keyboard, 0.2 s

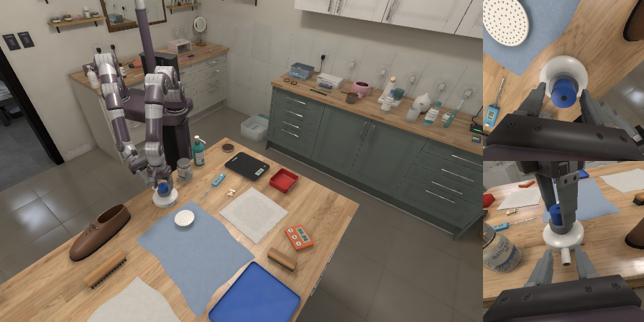R -421 888 889, 66 50 -56, -64 -3 -77, 42. L -342 863 821, 0 100 1, -98 0 19, 66. Base. Camera 960, 2 65 76, 100 -3 0

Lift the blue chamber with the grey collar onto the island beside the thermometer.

R> a2 r5 w2
